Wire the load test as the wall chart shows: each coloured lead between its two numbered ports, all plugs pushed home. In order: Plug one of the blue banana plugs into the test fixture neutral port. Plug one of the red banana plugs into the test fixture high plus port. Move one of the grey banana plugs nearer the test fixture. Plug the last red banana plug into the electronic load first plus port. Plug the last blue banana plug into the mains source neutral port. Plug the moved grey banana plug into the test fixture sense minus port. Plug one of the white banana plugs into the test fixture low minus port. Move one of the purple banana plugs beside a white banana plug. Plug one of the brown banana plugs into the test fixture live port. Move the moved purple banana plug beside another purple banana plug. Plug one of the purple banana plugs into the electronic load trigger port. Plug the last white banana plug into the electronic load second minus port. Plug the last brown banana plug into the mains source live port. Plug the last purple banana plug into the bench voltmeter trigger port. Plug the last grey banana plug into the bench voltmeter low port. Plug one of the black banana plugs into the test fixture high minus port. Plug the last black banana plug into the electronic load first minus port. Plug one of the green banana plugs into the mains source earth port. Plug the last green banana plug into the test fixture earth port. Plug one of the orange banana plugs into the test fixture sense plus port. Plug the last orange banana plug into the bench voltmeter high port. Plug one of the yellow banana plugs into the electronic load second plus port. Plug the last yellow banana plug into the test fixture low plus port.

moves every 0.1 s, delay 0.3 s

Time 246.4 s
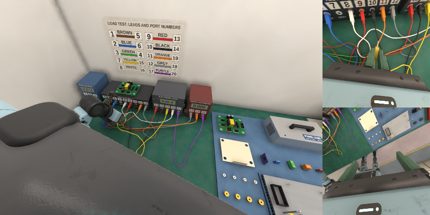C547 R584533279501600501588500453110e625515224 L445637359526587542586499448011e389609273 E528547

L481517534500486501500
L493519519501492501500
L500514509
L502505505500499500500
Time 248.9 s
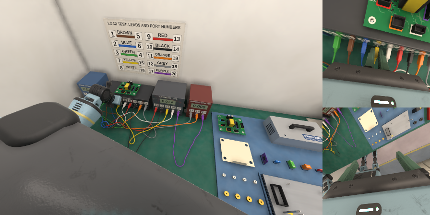C547 R584533279501600501588500453110e625515224 L432645391510587548598500480011e401609292 E528547

L500501503
L499501500
hold
hold
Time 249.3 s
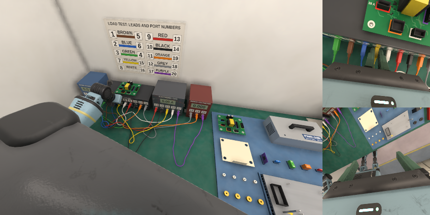C547 R584533279501600501588500453110e625515225 L432645392510587547598500480011e402608294 E528547

hold
L500501500500500500513
hold
hold
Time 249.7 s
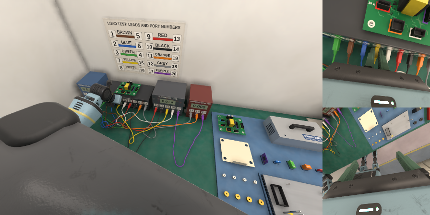C547 R584533279501600501588500453110e625515224 L432645392510587549598500480011e402609293 E528547

hold
L500497498
L499491495
L497481487
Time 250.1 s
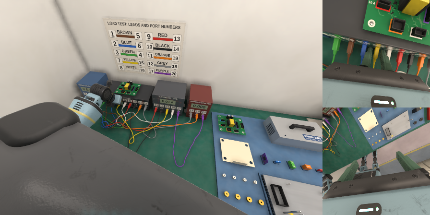C547 R584533279501600501588500453110e625515224 L432646391510587548598500480024e402609293 E528547

L495470476500500500503
L493464465500500500509e481498480
L491463456e480499473
L491467453500500500514
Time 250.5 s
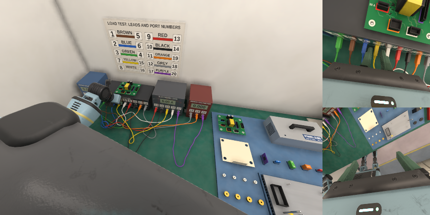C547 R584533279501600501588500453110e625515224 L431642389510587549598500480024e399608291 E528547

L491470454
L492476462499500500509
L495483475
L497491487
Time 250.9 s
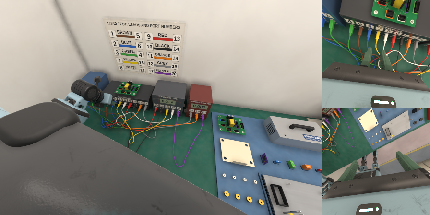C547 R584533279501600501588500453110e625515224 L428626372510586549598500480030e391608281 E528547

L499497495
hold
hold
hold
